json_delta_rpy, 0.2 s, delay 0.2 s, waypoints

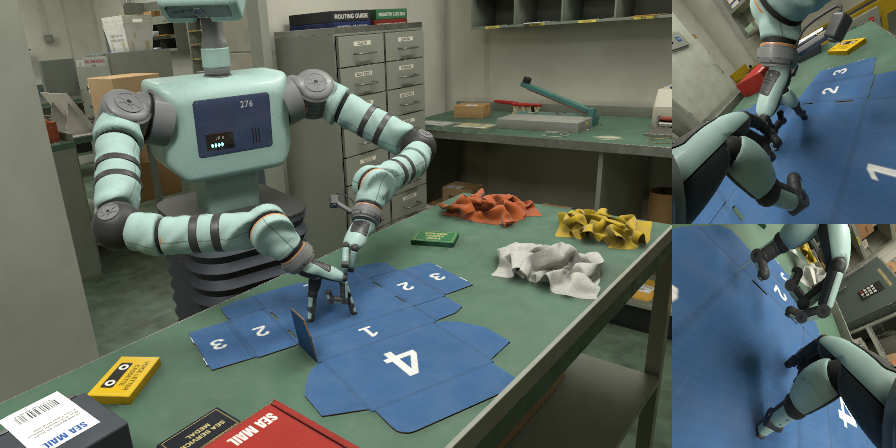R 514 -19 13, 9 -3 -100, 38 93 1, 47, tips 5 -2 105, 10 80 106, 5 36 58. L 455 50 49, -6 -29 -95, -78 61 -15, 24, tips 13 -14 90, 13 -65 92, 5 -36 62. Base. Camera 1354 -488 510, -82 48 -32, 52 85 -7

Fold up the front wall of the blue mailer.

{"right": {"position": {"x": 0.7, "y": -2.8, "z": -16.0}, "rotation": {"roll": -0.3, "pitch": 0.7, "yaw": 0.0}, "grip": 0.32, "thumb": {"thumb_x": 7.0, "thumb_y": 9.9, "thumb_z": 1.8}, "index": {"index_x": 3.3, "index_y": -9.4, "index_z": 1.9}, "middle": {"middle_x": 0.0, "middle_y": 0.0, "middle_z": -3.7}}, "left": {"position": {"x": -3.3, "y": 13.8, "z": 0.0}, "rotation": {"roll": 3.2, "pitch": 6.1, "yaw": 0.2}, "thumb": {"thumb_x": -0.4, "thumb_y": 0.0, "thumb_z": 0.2}, "middle": {"middle_x": 0.0, "middle_y": 0.0, "middle_z": -0.1}}, "base": {"forward": 0.2, "left": -0.5, "turn_left": 0.0}}
